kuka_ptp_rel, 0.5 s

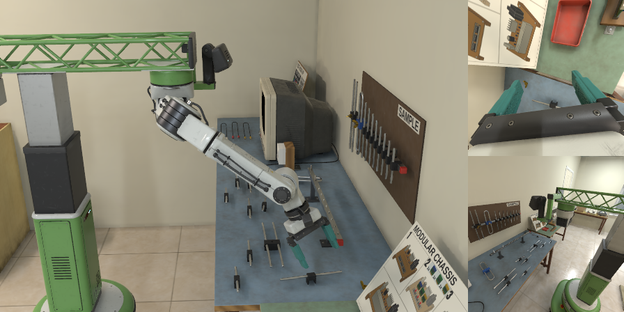R joints 86 106 -126 85 -75 30 61, 763 -431 201, 43 -17 -89, -85 -40 -34, 94. Torso joints 474. Base. Camera 540 -1680 978, -1 93 -36, 100 0 -2

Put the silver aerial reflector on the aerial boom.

PTP_REL {A1 -6.84, A2 -1.29, A3 4.05, A4 12.91, A5 -19.90, A6 18.08, A7 35.80}
